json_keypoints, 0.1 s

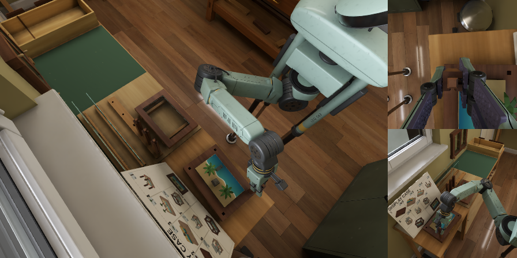R 594 171 149, 3 38 -93, 100 -5 1, 19. Base. Camera 878 69 894, -30 -27 -91, -76 64 7
{"arm": {"points": [590.5, 125.1, 260.0, 574.1, 171.5, 148.8, 613.1, 169.6, 149.1]}, "base": [0.0, 0.0, 0.000]}

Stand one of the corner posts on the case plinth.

{"arm": {"points": [590.4, 125.2, 254.1, 583.5, 171.1, 143.0, 603.7, 170.2, 143.2]}}
